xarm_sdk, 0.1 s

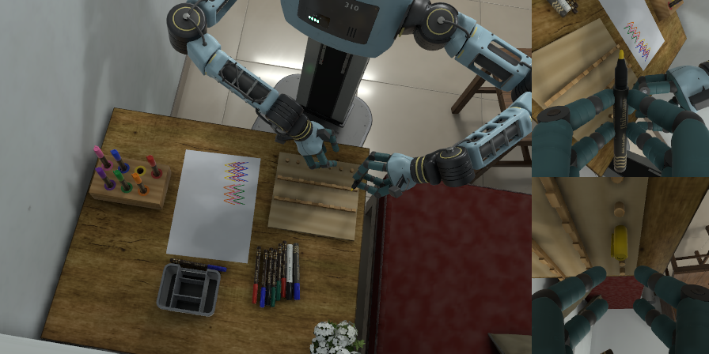R 387 130 84, -15 57 -81, -97 -26 0, 25, tips 19 -21 131, 19 21 131, -19 21 131, -19 -21 131. L 439 229 167, 17 -72 -67, -37 -68 64, 6, tips 19 12 129, 19 -11 130, -19 -11 130, -19 12 130. Base. Camera 957 171 1235, -36 -13 -93, -44 90 4
right.set_servo_cartesian([386.7, 130.4, 83.7, -180.0, 36.3, -75.0])
right.set_gripper_position(191)
right.move_thumb(18.5, -20.6, 130.8)
right.move_index(18.6, 20.7, 131.1)
right.move_middle(-18.6, 20.9, 130.9)
right.move_ring(-18.6, -20.7, 131.0)
left.set_servo_cartesian([438.8, 229.4, 166.5, 136.5, -22.4, -8.5])
left.set_gripper_position(48)
left.move_thumb(18.8, 11.6, 129.3)
left.move_index(18.6, -11.0, 130.3)
left.move_middle(-18.6, -11.1, 130.3)
left.move_ring(-18.6, 11.6, 130.1)
base.move(0.0, 0.0, 0.0)

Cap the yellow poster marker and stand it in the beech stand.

right.set_servo_cartesian([387.7, 131.3, 68.0, -180.0, 36.3, -75.0])
right.set_gripper_position(195)
right.move_thumb(18.5, -21.3, 131.7)
right.move_index(18.6, 20.0, 131.2)
right.move_middle(-18.6, 21.2, 131.0)
right.move_ring(-18.6, -20.3, 131.0)
left.set_servo_cartesian([438.9, 229.6, 166.4, 136.5, -22.4, -8.5])
left.set_gripper_position(0)
left.move_thumb(18.7, -22.5, 105.2)
left.move_index(18.6, 37.8, 73.4)
left.move_middle(-18.6, 37.9, 72.3)
left.move_ring(-18.6, -37.2, 75.6)
